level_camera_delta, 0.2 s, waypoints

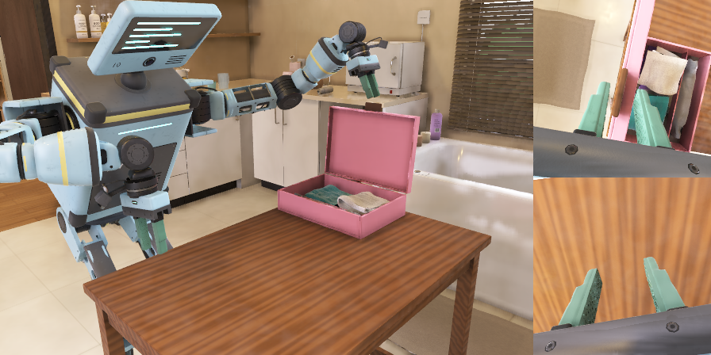R -258 440 883, 10 99 -8, -78 13 62, 47. L 338 203 1463, 29 91 -30, -72 1 -69, 27. Base. Camera 1287, -1 31 95, 100 3 0

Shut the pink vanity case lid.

R500500501 L500532499500500500497 B500500500
